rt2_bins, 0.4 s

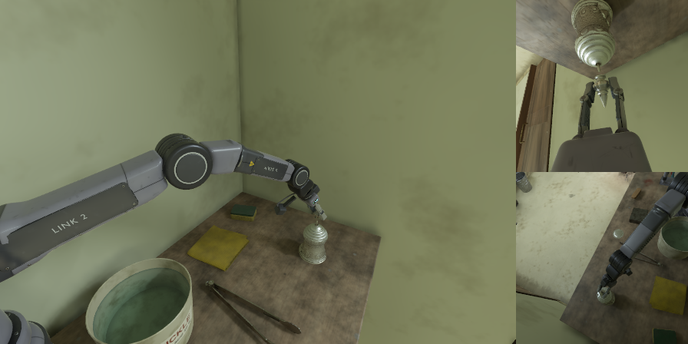R 664 -294 1049, 52 -23 -82, 41 91 0, 24. Camera 58 -452 1478, 77 47 -44, 52 -85 0

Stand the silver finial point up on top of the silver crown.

0 128 129 122 128 128 128 228
